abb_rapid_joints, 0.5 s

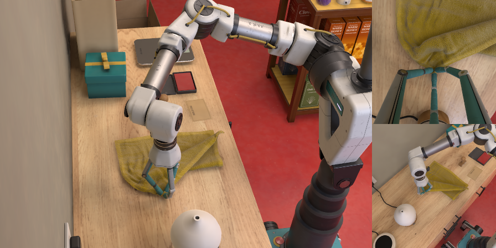R joints 112 14 -113 82 -71 75 76, 551 52 16, 0 0 -100, -97 24 0, 5, tips 0 -9 200, 8 5 199, -6 4 200. Torso joints 283. Camera 665 939 1135, -13 -71 -69, -99 15 4
MoveAbsJ [112.4,14.2,-112.8,81.8,-70.5,75.0,75.6], vmax, fine, tool0;
g_MoveTo 4.6;
Set_thumb [0.0,-9.3,199.6];
Set_index [8.4,4.7,199.4];
Set_middle [-6.0,4.1,200.4];
Set_torso [282.9];

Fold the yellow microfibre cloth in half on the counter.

MoveAbsJ [116.4,22.4,-110.6,80.0,-68.8,81.9,54.8], vmax, fine, tool0;
g_MoveTo 1.3;
Set_thumb [0.0,3.1,194.9];
Set_index [-5.4,-3.0,193.0];
Set_middle [10.5,-6.1,192.7];
Set_torso [281.8];
